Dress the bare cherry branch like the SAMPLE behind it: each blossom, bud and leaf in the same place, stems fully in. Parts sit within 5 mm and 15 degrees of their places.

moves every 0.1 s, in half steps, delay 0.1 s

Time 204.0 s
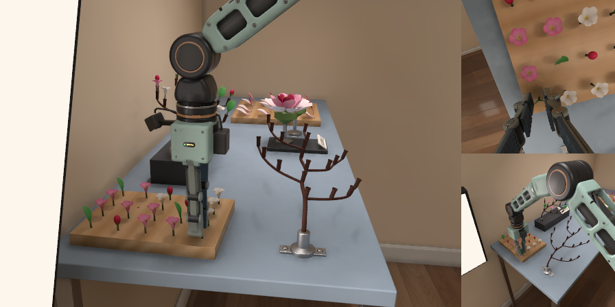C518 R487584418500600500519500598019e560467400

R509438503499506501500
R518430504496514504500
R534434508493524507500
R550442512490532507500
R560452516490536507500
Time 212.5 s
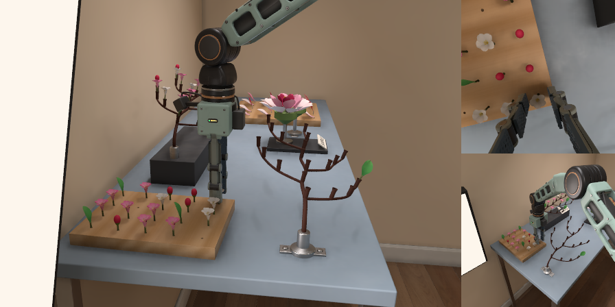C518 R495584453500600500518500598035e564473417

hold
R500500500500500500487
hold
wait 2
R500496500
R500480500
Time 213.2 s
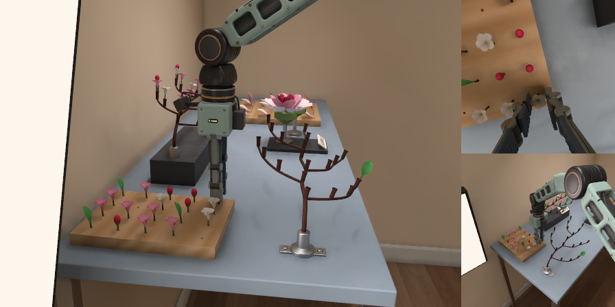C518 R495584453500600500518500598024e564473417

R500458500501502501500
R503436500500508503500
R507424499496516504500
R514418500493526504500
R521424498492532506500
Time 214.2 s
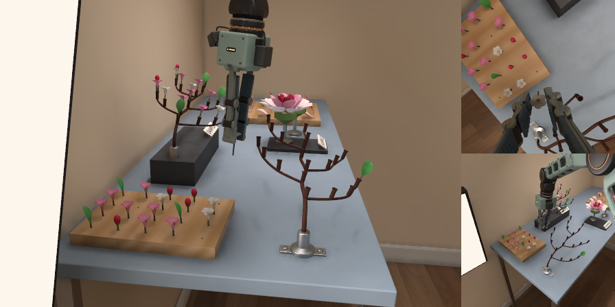C518 R507551452488599494557512581024e585448410

R564458489492536506500
R569462486492536506500
R572468484492536509500
R575478481492536509500
R573486479492536506500
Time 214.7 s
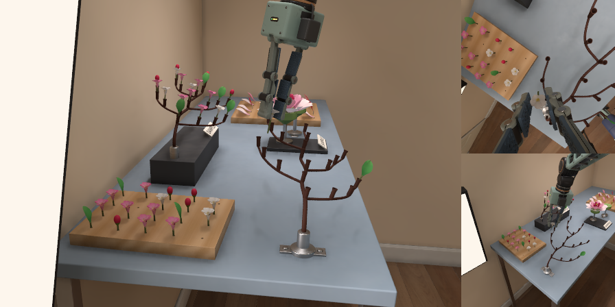C518 R525540448478597492580523556024e604436400

R570500477492536506500
R570512474490536507500
R570524474490536507500
R565534474492536506500
R562544474492536506500
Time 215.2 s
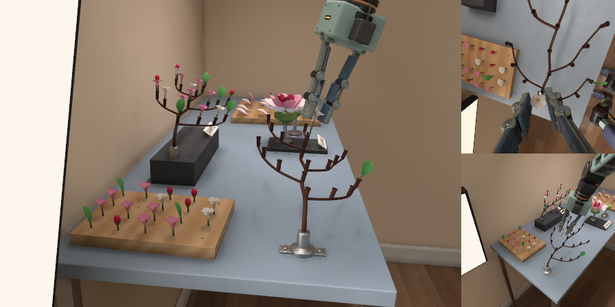C518 R544543441468595494592532524024e618430389

R559546474493534507500
R558550475492536509500
R553552477493534507500
R542552480493524504500
R532546484496514501500
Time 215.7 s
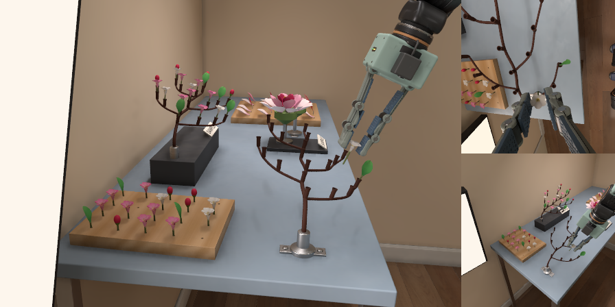C518 R561557434460592500591540489024e624429385

R517528491
R506510497
R500502500500500500500
hold
hold
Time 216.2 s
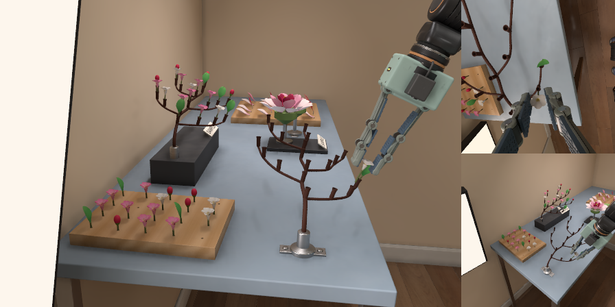C518 R563561433459591500591540487024e623429387

R497506503
R496512504
R493518501
R492522500
R492524500
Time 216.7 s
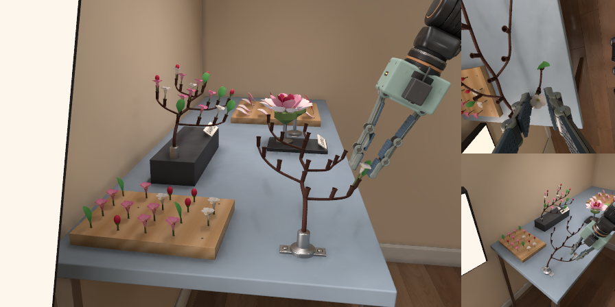C518 R562564433460591500591540487024e620430390

R493520501
R496512499
hold
hold
hold
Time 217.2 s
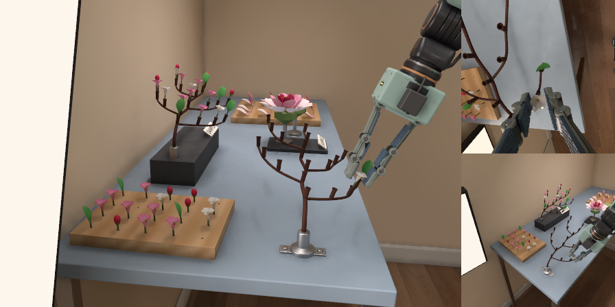C518 R561567433459591500591540487024e618431393

R499504499499500499510
hold
hold
hold
R504488501
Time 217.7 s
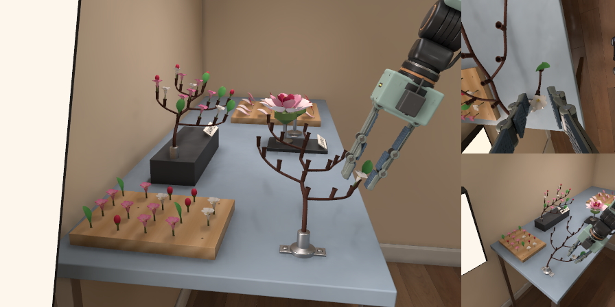C518 R561568433460592499591540486035e617431393

R510468501
R508444500503494500500
R499424496506482497500
R480420495506474494500
R460426495506468491500
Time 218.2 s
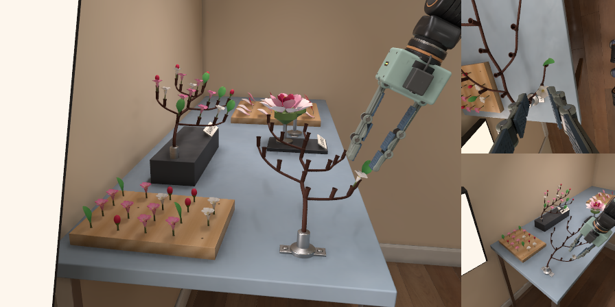C518 R561554433461592499592539495035e627429382

R441438492507464490500
R426454490508464491500
R416470485507464493500
R412486484507464493500
R412500484507464493500
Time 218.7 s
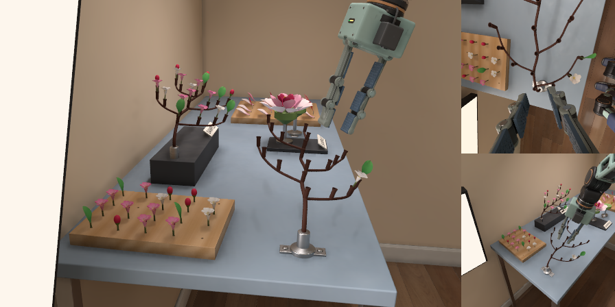C518 R543541430470595494591530529035e619430386

R411510483507464493500
R412516484507464493500
R414520485508466494500
R416526485508466494500e430530538
R415530484508464494500
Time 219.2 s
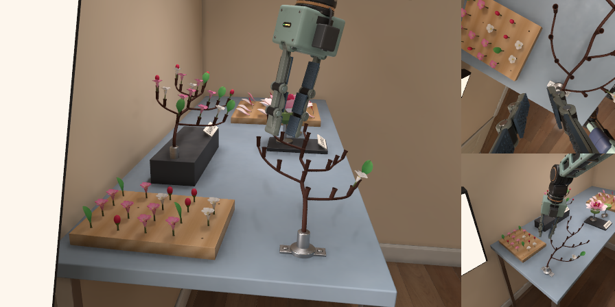C518 R519545426481598492578520560035e599436396

R416530488508464494500
R416532485508464494500
R419536488507466493500
R424538490507466493500
R424544490508464494500
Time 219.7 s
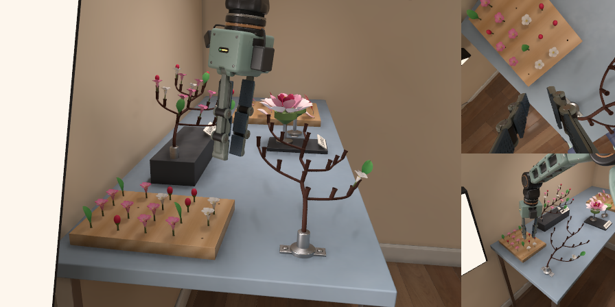C518 R496554422491599494554510584035e577451402

R426548490508464494500
R433556491508464494500
R439566494508464494500
R453568493507472496500
R473562496504484499500
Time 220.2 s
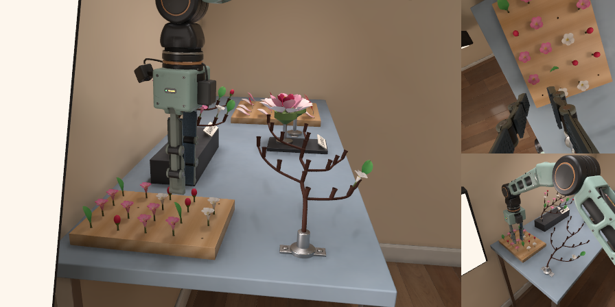C518 R477571420500600499521501598035e558471403

R490542499503492500500
R499520501
hold
hold
R500498500
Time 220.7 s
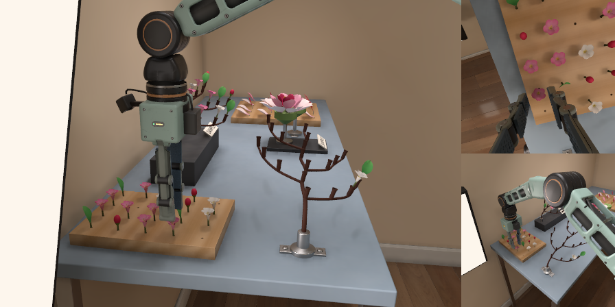C518 R476577420500600501518499598035e556475403

hold
R500502500
R499508501
R499518501
R499526501
R500530500
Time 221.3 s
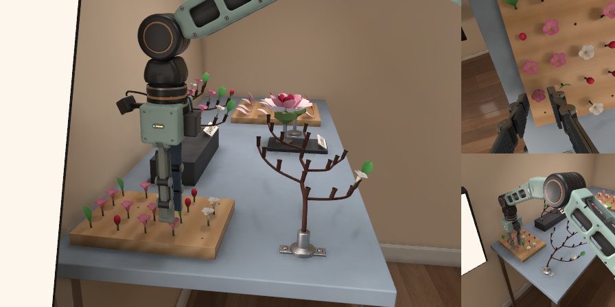C518 R475579420500600501518500598035e555477403

R500524500
R500518500
hold
R500504500
hold
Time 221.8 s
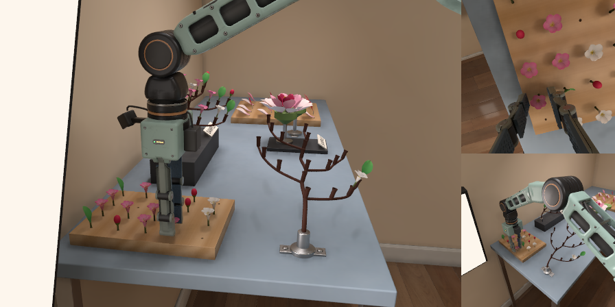C518 R475584420500600501518499598035e554478403

hold
R500500500500500500488
hold
hold
hold
R500496500
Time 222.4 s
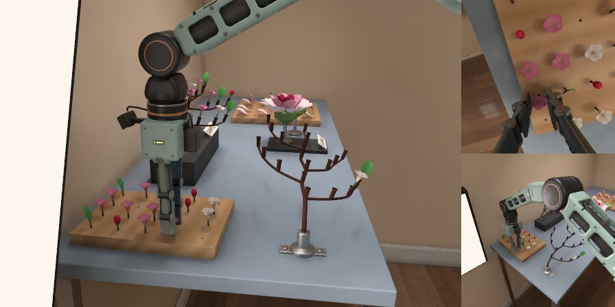C518 R475584420500600501518499598024e554478403

R500480500
R503458500499502501500
R507436501497508503500
R513424501497516503500
R527426501496526504500
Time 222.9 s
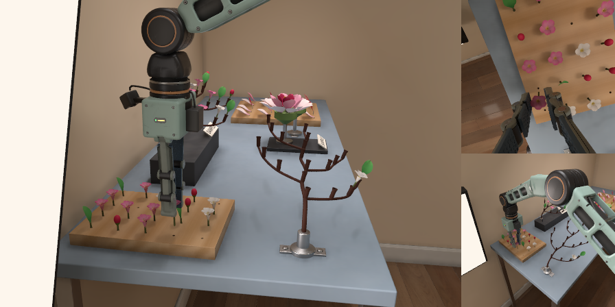C518 R477570420498600499526502596024e558471403

R541430501494534506500
R552438504493536507500
R558448504493536507500
R565452505492538506500
R567456503493536504500
